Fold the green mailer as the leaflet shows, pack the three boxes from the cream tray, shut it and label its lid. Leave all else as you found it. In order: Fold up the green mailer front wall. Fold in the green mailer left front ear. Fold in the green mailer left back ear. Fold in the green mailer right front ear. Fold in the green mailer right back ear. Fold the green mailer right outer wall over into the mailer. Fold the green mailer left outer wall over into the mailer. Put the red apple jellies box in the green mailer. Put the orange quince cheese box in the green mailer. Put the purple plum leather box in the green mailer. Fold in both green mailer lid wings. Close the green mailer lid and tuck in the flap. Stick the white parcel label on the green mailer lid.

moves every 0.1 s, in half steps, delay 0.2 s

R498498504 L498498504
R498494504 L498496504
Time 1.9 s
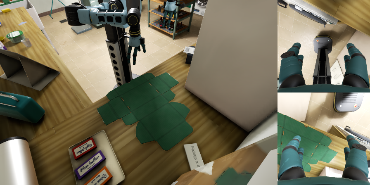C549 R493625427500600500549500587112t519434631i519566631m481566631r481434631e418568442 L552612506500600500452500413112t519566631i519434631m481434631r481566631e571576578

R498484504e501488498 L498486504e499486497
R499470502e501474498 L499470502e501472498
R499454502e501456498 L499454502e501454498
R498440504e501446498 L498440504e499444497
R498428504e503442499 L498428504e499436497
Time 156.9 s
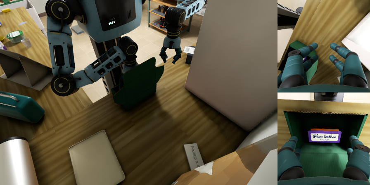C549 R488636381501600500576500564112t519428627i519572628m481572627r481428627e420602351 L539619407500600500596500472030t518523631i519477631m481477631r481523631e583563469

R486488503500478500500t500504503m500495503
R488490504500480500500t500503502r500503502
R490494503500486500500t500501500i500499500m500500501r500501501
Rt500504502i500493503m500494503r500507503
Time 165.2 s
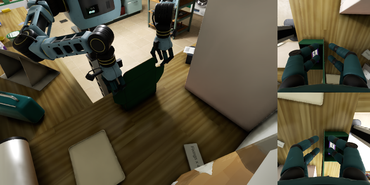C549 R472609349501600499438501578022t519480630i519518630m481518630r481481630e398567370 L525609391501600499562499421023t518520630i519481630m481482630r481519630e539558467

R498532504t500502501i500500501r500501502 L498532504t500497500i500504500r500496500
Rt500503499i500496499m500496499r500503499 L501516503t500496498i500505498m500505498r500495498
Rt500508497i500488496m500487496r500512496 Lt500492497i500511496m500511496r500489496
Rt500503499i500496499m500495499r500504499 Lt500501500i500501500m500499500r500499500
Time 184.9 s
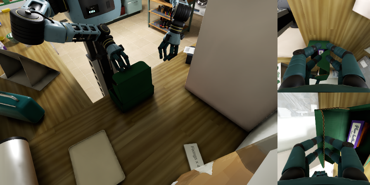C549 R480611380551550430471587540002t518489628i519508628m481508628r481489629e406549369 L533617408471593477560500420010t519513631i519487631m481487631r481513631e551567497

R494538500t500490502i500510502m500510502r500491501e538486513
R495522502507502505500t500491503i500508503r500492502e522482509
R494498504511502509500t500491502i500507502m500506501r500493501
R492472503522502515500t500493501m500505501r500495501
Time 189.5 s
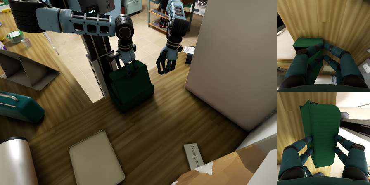C549 R481613382490599513441484579059t518462631i519538631m481538631r481462631e412540371 L528624389475595483560502420000t519507630i519494630m481494631r481507631e542569475

R480548522487500490500t500501500 L433526415i500503499
R482540517477500482500i500499500m500498500r500502500 L418532400
R486530514472500478500t500505499i500491499m500492499r500508499 L405540399
R489522511474500479500t500506499i500489499m500490499r500510499 L399546407
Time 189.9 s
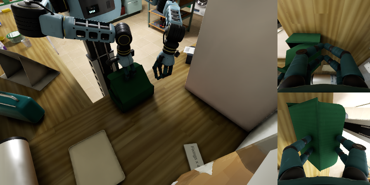C549 R478622387491599511441485579062t518462631i519540631m481540631r481461631e411544370 L522627380474595483560502420000t519507630i519494630m481494630r481507630e537569468

R494512509482500486500t500506499i500489499m500490499r500509499 L401554425m500503499
Rt500506499i500491499m500491499r500509499 L409558443
Rt500505500i500493500m500493500 L428558469
Rm500495500r500506500 L449554488
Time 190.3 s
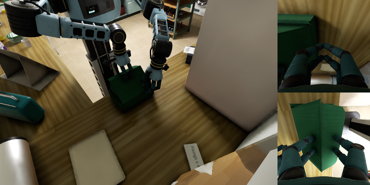C549 R477625388501600498440502580048t518468630i519532630m481532630r481468630e408542370 L506635365474595484559503420000t519507630i519494630m481494630r481507630e518570451

Ri500497500m500497500r500504500 L466544504
Rm500498500 L477532514
Ri500498500m500499500r500501500 L485518516
Ri500499500 Lm500503498
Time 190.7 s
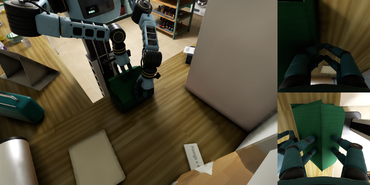C549 R477625388502600497440503580042t518471630i519529631m481529630r481471630e408542370 L498644362475595483560502420000t519507630i519494630m481494631r481507630e503571445

Rm500500501
Rt500499500
Ri500499500 Lt500497499r500497499
Rt500499501r500500501 Li500498501
R499506502493500495500i500500501m500500499r500499501
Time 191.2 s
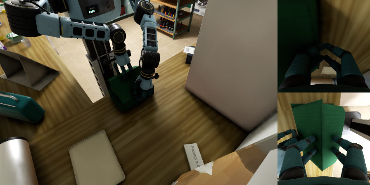C549 R477625388501600497440503580042t518472630i519530631m481530631r481471630e408542370 L497644363475595483559502420000t519509631i519498629m481494630r481507630e506573446

R499512502482500486500t500497501i500502501m500503500r500497501 Lt500497499
R499520502470500477500t500497500i500502500r500496500 Li500497501
R500522500464500472500t500497500i500502500m500502500r500496500e503488503
R502522501462500472500t500501500i500497500m500498500r500499500e507492503 Lt500497499
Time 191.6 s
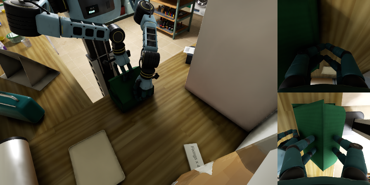C549 R477626388505600492440509580047t518469631i519532632m481532631r481470631e407542370 L497644363475595484559502420000t519510631i519498628m481494630r481507630e506573446

R503520497462500472500i500496500m500496500r500501500 Lt500498499
R505518498466498473500t500503499i500494499m500494499r500505499 Li500496501
R506514496467500474500t500505499i500491498m500491499r500509498
R506508496474500479500
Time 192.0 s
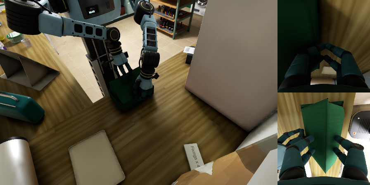C549 R477630387520594472444535575049t518469631i519534631m481534631r481468631e408540370 L497644363475595483559502420000t519510631i519498628m481494630r481507630e506573447

Ri500493499
Lt500498499
Rt500498501i500500502m500500501r500496502 Lm500504499
Rt500498501r500495502 Li500495501
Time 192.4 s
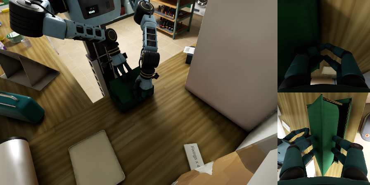C549 R478631386529587461448549570039t518473630i519529630m481528630r481476630e409542370 L497644363475595483559502420000t519510631i519498628m481494630r481507630e506573447

Rr500495502
Rt500501500i500499500m500499500r500498500
R499508502496500498500t500501500i500498500m500498500
R496516505490500494500i500497500r500501500
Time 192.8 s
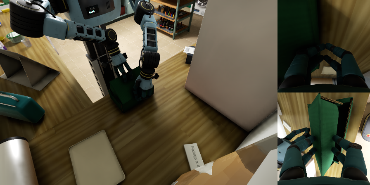C549 R478631386530586460448550569042t518472631i519530632m481529631r481471631e409543370 L497645363475595483559502420000t519510630i519498627m481494630r481507630e506573447

R494522509487500490500r500501500
R494526510487500490500t500499500r500501500
R493528512490500494500r500499500
R493528512493500495500r500499500
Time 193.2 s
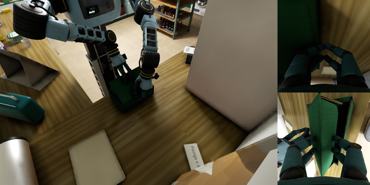C549 R478632387532584457450554567040t518472631i519529632m481529631r481472631e410544370 L497645363475595483559502420000t519510630i519498627m481494630r481507631e506573447

R494524510r500500499e512516503
Ri500498499r500501500
Rr500502500
Ri500497499
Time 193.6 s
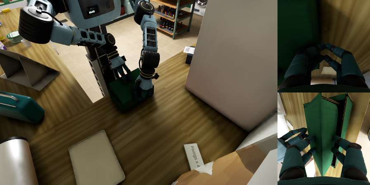C549 R477637388536581453452559565043t518470631i519529632m481529631r481470631e412548371 L497645363475595483559502420000t519510630i519498627m481494630r481507631e506573447

Rt500502500r500503500
hold
R499502502501500503500t501500500i500498499m500499500r500501500
R497500503511500511500
R495498507522500520500t500498500i500500499m500502500r500499500
R494496509531500525500i500501500
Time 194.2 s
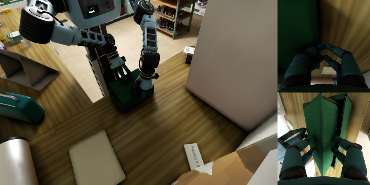C549 R476637388536581453452559565043t519470631i519530631m481530631r481470631e413548371 L497645363475595483559502420000t519510630i519498627m481494630r481507631e506573446

R494496509534500527500t500497500i500502500m500503500r500498500
R494496510536500528500t500498499i500502500m500502499
R494498510537500526500t500498499e490484498 Li500496502
R494502510537500526500
